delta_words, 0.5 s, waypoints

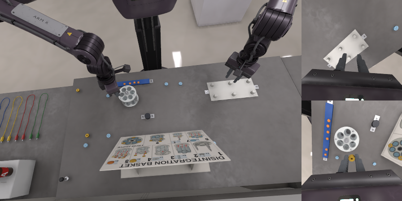R -217 626 320, 0 100 -1, 40 -1 -92, 19. L 326 633 374, 0 100 -1, -74 0 67, 30. Base. Camera 790, -8 92 39, 100 9 0

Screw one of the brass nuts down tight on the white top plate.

R left 4 down 4 near 7 tipaway 0 close 5 L left 4 down 1 near 7 tipaway 0 B493506500
